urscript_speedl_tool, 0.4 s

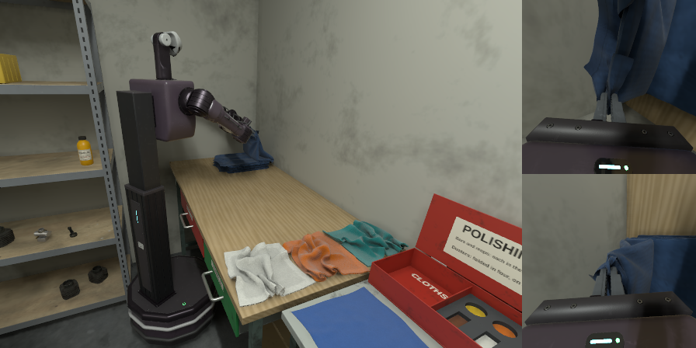R -39 373 1804, 71 62 35, -55 79 -28, 6. L -124 373 1975, 71 61 35, -55 79 -28, 7. Base. Camera 1441, 1 34 94, 100 -3 0

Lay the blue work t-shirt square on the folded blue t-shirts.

speedl(in_tool([-0.002, 0.093, -0.009, -0.08, 0.00, -0.01]), a=5) # right
rq_move(239) # right
speedl(in_tool([-0.001, 0.093, -0.010, -0.10, 0.00, 0.01]), a=5) # left
rq_move(244) # left
set_base([0.000, 0.000, 0.000])
